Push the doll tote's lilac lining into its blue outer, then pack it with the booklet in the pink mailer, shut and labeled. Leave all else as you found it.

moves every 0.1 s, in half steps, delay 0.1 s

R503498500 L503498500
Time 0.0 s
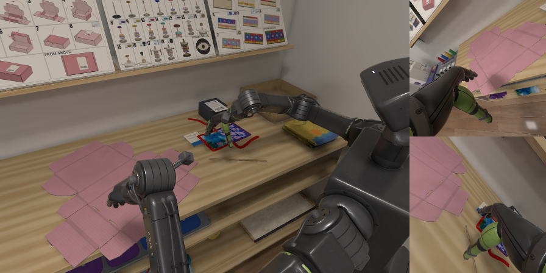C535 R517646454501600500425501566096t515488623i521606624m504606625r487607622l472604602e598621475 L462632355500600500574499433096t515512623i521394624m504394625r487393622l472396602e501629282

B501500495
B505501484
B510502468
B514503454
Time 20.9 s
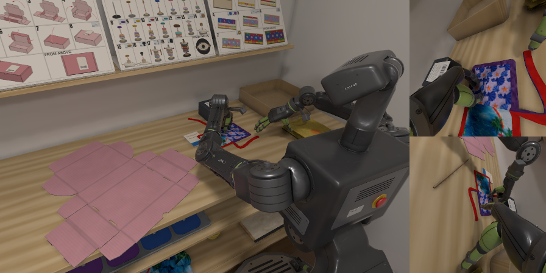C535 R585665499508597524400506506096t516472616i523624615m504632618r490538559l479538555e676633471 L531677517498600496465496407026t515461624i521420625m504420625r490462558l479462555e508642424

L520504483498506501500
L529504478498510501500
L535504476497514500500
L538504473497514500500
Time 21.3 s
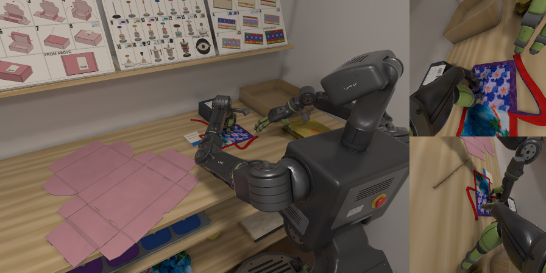C535 R585665499508597524400506506096t516472616i523624615m504632618r490538559l479538555e676633471 L535677514498600496460496409026t515461624i521420625m504420625r490462558l479462555e508644423

L539504472497514500500
L538504473497514500500
L536504475498514501500
L535504476498514501500
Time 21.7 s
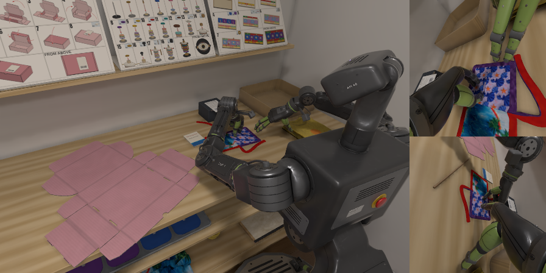C535 R585665499508597524400506506096t516472616i523624615m504632618r490538559l479538555e676633471 L543677509497600496451496413026t515461624i521420625m504420625r490462558l479462555e508647422

L526504481497510500500
L518504487497508500500
L511504491
hold
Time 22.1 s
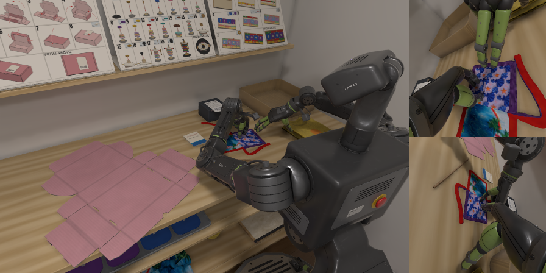C535 R585665499508597524400506506096t516472616i523624615m504632618r490538559l479538555e676633471 L548677506497600496445495417026t515461624i521421625m504420625r490462558l479462555e509648422

hold
hold
R487506500500502500500
R476516502500504500500
R463526505502506499500
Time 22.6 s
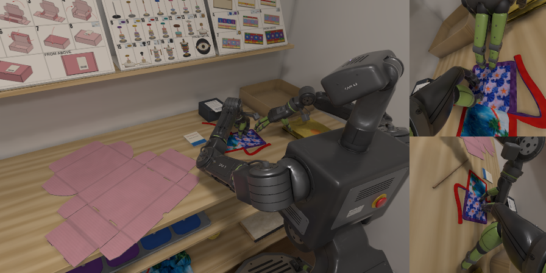C535 R583666500508597523400506507096t516472616i523625615m504632618r490538559l479538555e673634472 L549677506497600496445495417026t515461624i521420625m504420625r490462558l479462555e509648422

R454534505502506499500
R460536505
R473534502500504500500
R486528499
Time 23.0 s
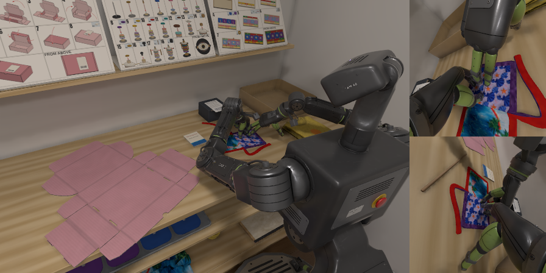C535 R575673501510597523401507511096t516472616i523625615m504632618r490538559l479538555e667637474 L549677506497600496445495417026t515461624i521420625m504420625r490462558l479462555e509648422

R496524498
R500518497
R500510497
R499504498
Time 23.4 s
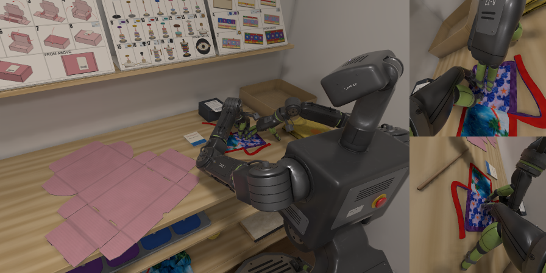C535 R574679501510597523401507512096t516472616i523625614m504632618r490538559l479538555e666640473 L549677506497600496445495417026t515461624i521420625m504420625r490462558l479462555e509648422

hold
hold
R502498496
R504498492
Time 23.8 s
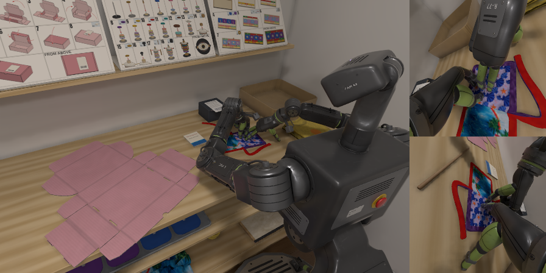C535 R574679501509597523401507512096t516472616i523625614m504632618r490538559l479538555e666640473 L549677506497600496445495417026t515461624i521420625m504420625r490462558l479462555e509648422

R504498486
R504498483
R506498482
R507500481
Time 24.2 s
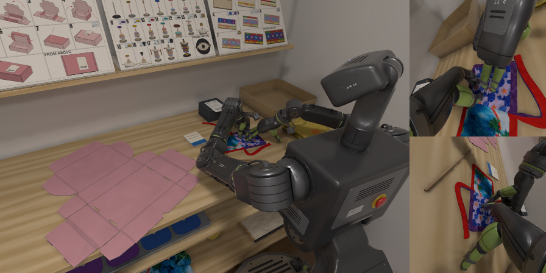C535 R575679498509597523401507512096t516472616i523625614m504632618r490538559l479538555e667640473 L549677506497600496445495417026t515461624i521420625m504420625r490462558l479462555e509648422

R507500481
R506498482
R504498486i501501499
R502498490
